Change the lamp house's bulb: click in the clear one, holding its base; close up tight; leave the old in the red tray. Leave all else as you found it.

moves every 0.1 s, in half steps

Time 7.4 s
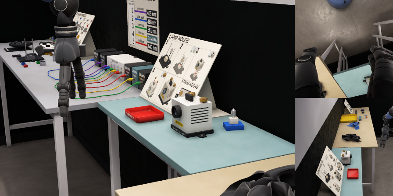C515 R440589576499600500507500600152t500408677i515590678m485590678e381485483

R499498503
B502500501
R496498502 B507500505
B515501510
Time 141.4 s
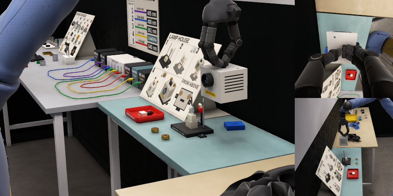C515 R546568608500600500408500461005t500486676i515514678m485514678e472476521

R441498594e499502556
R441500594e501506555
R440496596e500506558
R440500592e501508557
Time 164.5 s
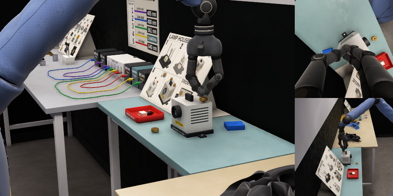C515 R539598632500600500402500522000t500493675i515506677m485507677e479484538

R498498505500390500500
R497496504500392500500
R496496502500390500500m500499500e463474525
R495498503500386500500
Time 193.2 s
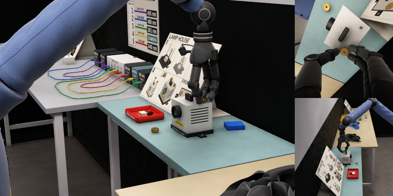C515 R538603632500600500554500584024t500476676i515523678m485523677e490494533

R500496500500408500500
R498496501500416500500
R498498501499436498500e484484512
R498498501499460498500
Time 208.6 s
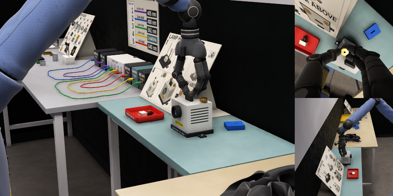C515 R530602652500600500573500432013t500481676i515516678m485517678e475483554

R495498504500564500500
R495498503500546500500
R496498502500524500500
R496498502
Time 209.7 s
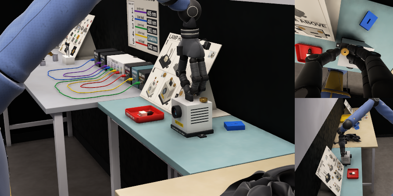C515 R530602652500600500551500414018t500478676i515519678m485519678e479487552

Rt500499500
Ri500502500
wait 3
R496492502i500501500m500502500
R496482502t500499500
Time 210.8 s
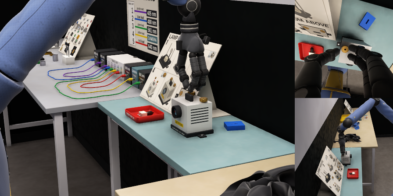C515 R529597652500600500551500414023t500477676i515522678m485523679e477485553

hold
R498498501
hold
hold
R496498500500476500500t500504501i500495500m500495500
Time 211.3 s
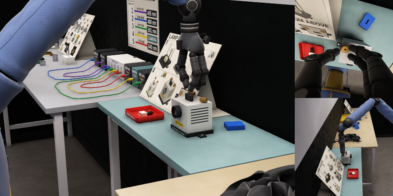C515 R530597652500600500551500414023t500477676i515522678m485523679e477485553

R496498500500454500500m500494500
R496498500499446498500t500505500i500495500m500494500
R496496502499444498500t500506500i500495500m500494500
R498496501500444500500t500506500i500495500m500494500
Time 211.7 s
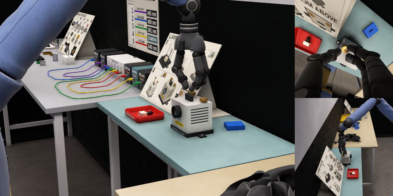C515 R529598652500600500575500434013t500481677i515518678m485517679e473481554

R497498499500444500500t500506500i500495500m500494500
R497498499500446500500t500506500i500494500m500494500
R496496500500446500500t500506500i500494500m500494500
R496498500500444500500i500494500
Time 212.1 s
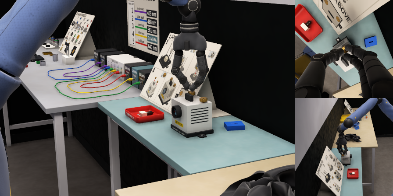C515 R529597652500600500597500475000t500490677i515510678m485509679e468478556

R497498499499444498500t500505498i500496498m500495498
R497496499499446498500t500507497i500495498m500494497
R497498499500448500500t500508496i500494497m500493497
R498510501500468500500t500513494i500490496m500490496
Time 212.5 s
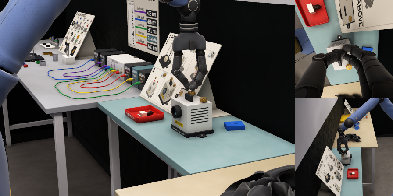C515 R529598652500600500599500516000t500494676i515506677m485506678e463475558

R500518500t500507497i500495498m500495498
R498514501t500501499i500499500m500499499
R498510501500508500500t500501500
R499510503500548500500t500507497i500494498m500494498
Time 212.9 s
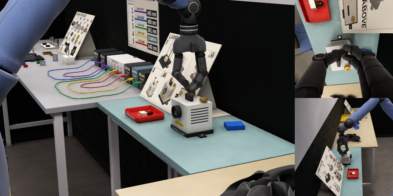C515 R529599652500600500598500521000t500494675i515506677m485505677e464476559

R498510505500592500500t500516492i500487494m500486494
R500510504500612500500t500515492i500488494m500487494
R499510503500616500500t500513494i500491496m500490496
R499510503500616500500t500513494i500491496m500489496
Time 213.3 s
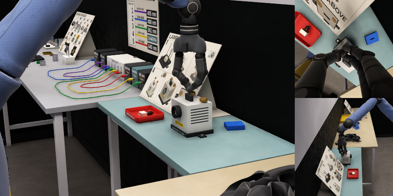C515 R529599652500600500586500449000t500495675i515504677m485504677e472481555

R499510503500614500500t500514493i500490495m500489495
R498510501500612500500t500512494i500491496m500490496
R498510501500612500500m500491496
R498510501500610500500m500490496
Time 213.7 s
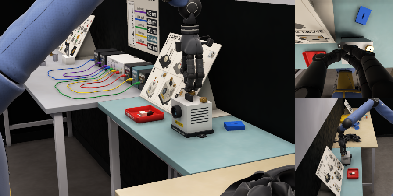C515 R530599652500600500520500402000t500495675i515505677m485504677e481489552

R498510501500608500500
R498510501500608500500e534540497
R498510501500608500500e531538500
R497510499498608501500e533540499
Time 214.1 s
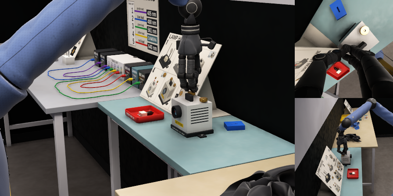C515 R530599652500600501444501417000t500495675i515505677m485504677e488496549

R497510499499604503500e533540499
R499510498501604502500
R496510497500604500500
R496510497498602501500
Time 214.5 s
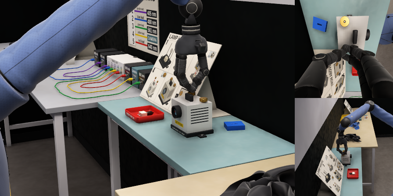C515 R531599652500600501405501469000t500495675i515504677m485504677e494503548

R496510497499602503500e523534502
R495510498501596502500
R494510496501590502500e518526500
R494510496499588503500e504508503
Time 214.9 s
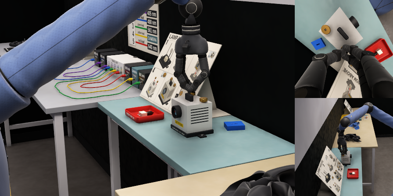C515 R531599652501600501411500546000t500495675i515504677m485504677e497507547

R493510499499590503500e504508505
R493510499500590500500e512518501
R493510499501588502500e504508500
R493510499501588502500e503506501
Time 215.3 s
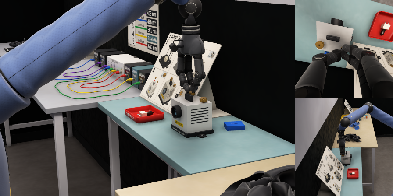C515 R531599651500600501457500590000t500495675i515504677m485504677e496507547

R491510500501588502500e512518501
R491510500501588502500e507508501
R492510502501588502500e504504503
R492510502500588500500e510516502
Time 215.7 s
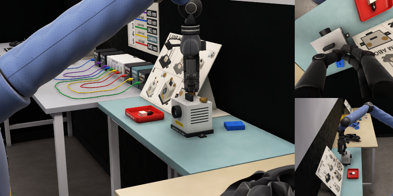C515 R530599651500600500519500598000t500495675i515504677m485504677e496506546

R492510502501588502500t500513494e508514503
R492510502501588502500e504504503
R492510502501588502500t500512494e510514502
R493510504501594502500t500511495i500492496m500491496e517526503
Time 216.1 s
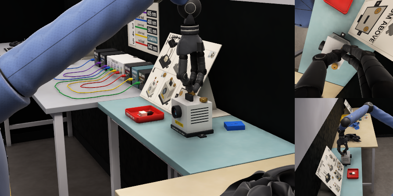C515 R530599651500600500574499567000t500496675i515505677m485504677e497507546

R493510504501596502500e515526504
R493510504500576500500e511518504
R495510503500538500500t500512494i500491496m500490496
Ri500490496
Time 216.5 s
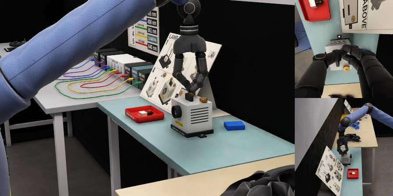C515 R529599651501600500597499523000t500496675i515505677m485505677e498509547

hold
hold
R495498503e496496502
R495486503501494502500e488484504
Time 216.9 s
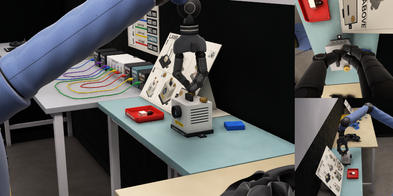C515 R529599652500600500597500522000t500496675i515505677m485505677e497508547

R496486500500460500500t500510495i500492496m500491496e486478503
R497490499500422500500t500508496i500493497m500493497e486478503
R498496496500404500500e484478503
R499496498500402500500t500509496
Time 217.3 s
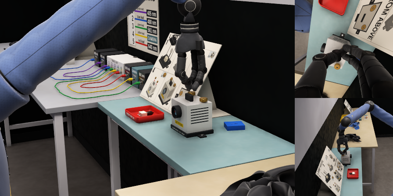C515 R529598651500600500570500571000t500495675i515505677m485505677e493502547

R500498500499400498500m500492497
R500498500499400498500t500509496m500493497e480476510
R498498501498400501500t500507497i500495498m500494497
R498496501500398500500t500502499i500498500m500498499e477472511
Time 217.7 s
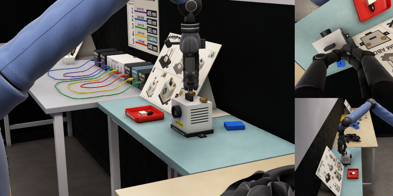C515 R530598651500600500513500599000t500495675i515505677m485505677e489497548

R501498502500396500500t500499500i500501500m500500499
R501496502499396498500t500498500i500502500m500502500
R499498503499396498500m500501500e472474516
R499498503500396500500t500500499i500501500m500499500
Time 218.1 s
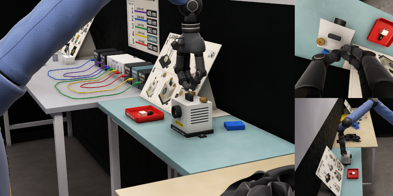C515 R530598651500600500432500573000t500494675i515507677m485506677e482490550

R499498503500392500500i500499500m500499500e467470519
R499498503500392500500i500499500
R497496504499390498500t500501500
R497496504499390498500e461474521
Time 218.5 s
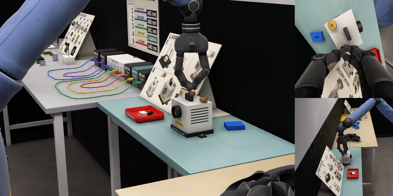C515 R530598652500600500401500511000t500493675i515506677m485505677e474483554

R497496504500390500500
R497498504500388500500e460476524
R497498504500386500500
R495498503502386499500i500499500
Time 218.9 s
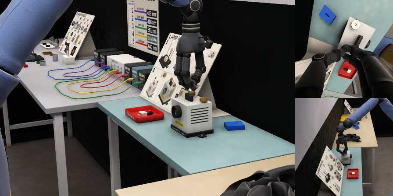C515 R530598652499600499433499426000t500493675i515506677m485506677e465477560

R495498503502388499500
R496496502500392500500e459482529
R495498503500396500500e469488527
R494496501500400500500e487494511
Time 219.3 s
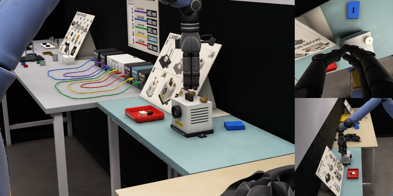C515 R530598653500600499497499400000t500493675i515506678m485506677e456472565

R497498499502404499500e503502501
R497498499502404499500e505504497
R496498500499404498500e506504499
R494496501499404498500e505504502
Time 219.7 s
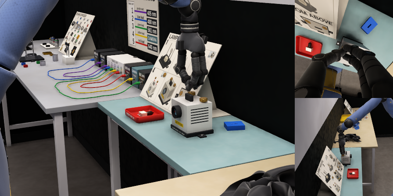C515 R529598652500600500570500429000t500493675i515506678m485506677e455472564

R496498500500404500500e505504502
R497498499500404500500e505504502
R497496499499406498500e507504501
R496498500497404499500e507506501
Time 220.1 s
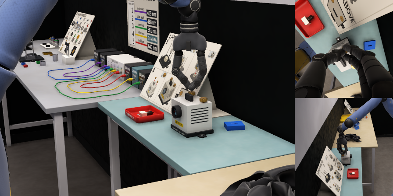C515 R529598652500600500600500492000t500493675i515506678m485506677e455471564

R497502499497420499500e509508505
R497514499500456500500
R497518499500486500500
R498512501
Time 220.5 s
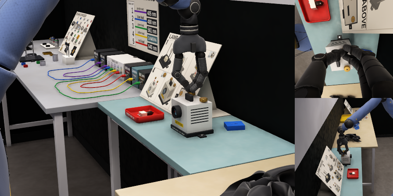C515 R529599652500600500598500521000t500493675i515506677m485505677e456472563

R496510502500518500500t500504499i500498499m500497499
R497510504500562500500
R497510504501600502500m500496499
R499510503501614502500
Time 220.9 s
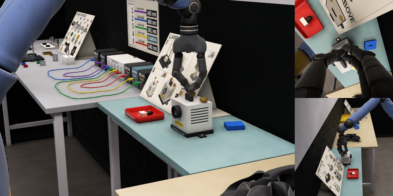C515 R529599652500600501596500472000t500493676i515505677m485505677e461474561

R497510504501616502500t500505498i500498499
R497508504500618500500t500506498i500497499m500496499
R496510502500616500500t500507498m500495499
R496510502500616500500t500507497i500496499m500494499
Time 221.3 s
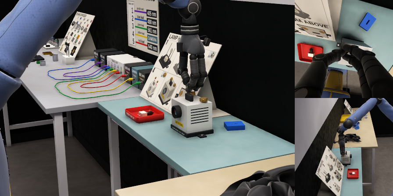C515 R530599652501600500542500409000t500493676i515505677m485505677e471480556

R496510502501614502500t500508496i500495498m500494498
R496510502501612502500t500509496m500493498
R496510500501612502500i500495497
R496510500498610501500t500510495i500494497m500492497e539540494
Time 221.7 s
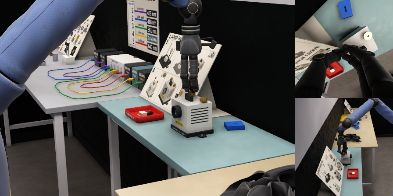C515 R531599652500600501462501407000t500493676i515504677m485504677e480488552

R496510500498610501500t500511495e537538498
R496508500498608501500t500512494i500494497m500492497e536540496
R496508500501606502500t500513494i500493497e538542495
R495508498501608502500t500514493m500491496
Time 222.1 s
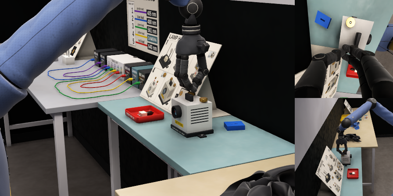C515 R531599652500600501408501461000t500493676i515504676m485503677e487494549

R495508498499606503500i500492496
R493508499499604503500t500515492i500492496m500490495
R493508499498602501500t500516492i500491496e527536500
R490508498499602503500t500517492m500489495e525534501
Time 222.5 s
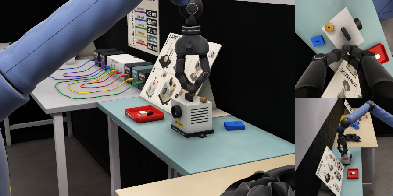C515 R531600651501600500406501535000t500493676i515503676m485502676e493501548

R491508500499600503500t500517491e518526500
R491508500501596502500t500518491i500490495m500489495e516522501
R490508503501590502500t500519490e518526500
R490508503501588502500e521532498
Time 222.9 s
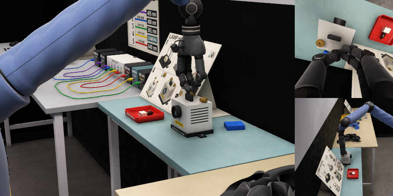C515 R531600651501600500450500587000t500493676i515503676m485502676e495505547

R490508503501586502500e521532501
R491508504501588502500e510516502
R491508504501590502500e502504504
R492508506501588502500e508512503
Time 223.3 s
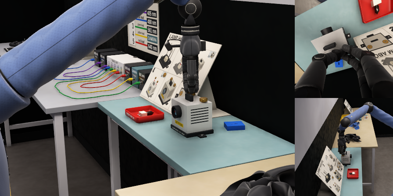C515 R530600650500600500504500600000t500493676i515503676m485502676e496506546

R494508505501586502500t500518491e510516502
R494508505503588501500e503504501
R495508507502590499500e504508500
R495508507502590499500e516524501
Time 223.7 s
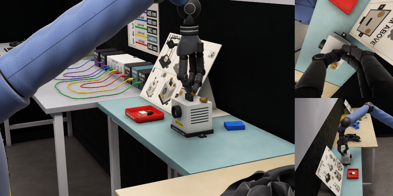C515 R529600651501600500569500572000t500493676i515503676m485501676e496507547

R496508506501592502500e518528500
R496508506503594501500e513520500
R495508504502578499500e507512501
R497508504500538500500
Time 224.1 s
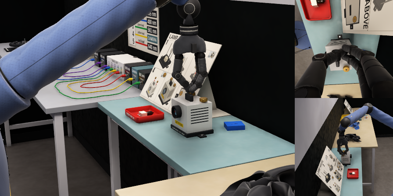C515 R529600651500600500597500523000t500494676i515503676m485502676e498509547

hold
hold
R496496502e497496499
R496486502502494499500e489482501
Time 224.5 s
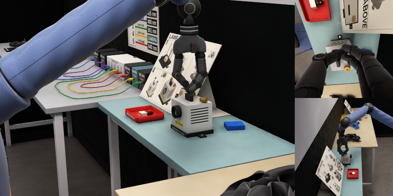C515 R529599652500600500597500522000t500494676i515503676m485502677e498508547

R498484501500460500500e485476501
R500488500500424500500t500507497i500497499m500497498e484476503
R499496498500404500500t500506497i500498499e484478503
R497496499500400500500i500497499
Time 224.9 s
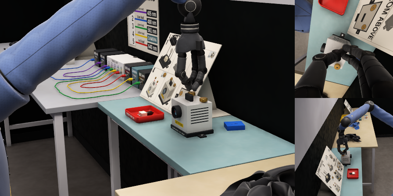C515 R529598651500600500577500564000t500494676i515504677m485504677e494502547

R499496498499400498500t500509496i500495498m500494498
R500498500499400498500t500510495i500494497m500493497e479474508
R499498503500398500500t500509495m500494497
R499498503500396500500t500505498i500497499m500496499e476474510
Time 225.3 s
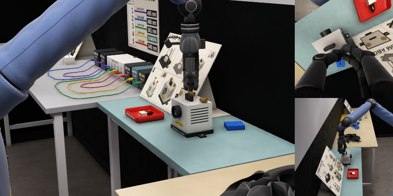C515 R530598651500600500502500600000t500495675i515505677m485504677e489497548

R501498502500398500500t500502499i500499500m500499500
R501496502499398498500t500499500i500502501m500502501
R501496502499396498500t500498500i500503501m500502500e469470515
R499498503500394500500i500502501
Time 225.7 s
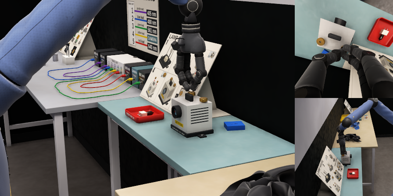C515 R531598651500600500432500573000t500493676i515506677m485505677e482490550

R496498502500392500500t500500499i500501500
R499498503500392500500i500499499m500501500e465470519
R499496503499392498500
R495496504499392498500t500501500i500499500
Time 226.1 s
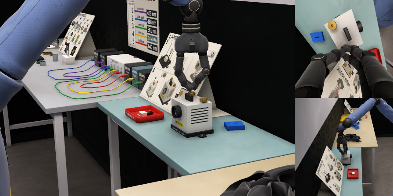C515 R530598652500600499400500502000t500493675i515506677m485506677e474483554

R495498504500388500500m500499500
R497498504500386500500e459476525
R497498504500386500500
R495496503502386499500
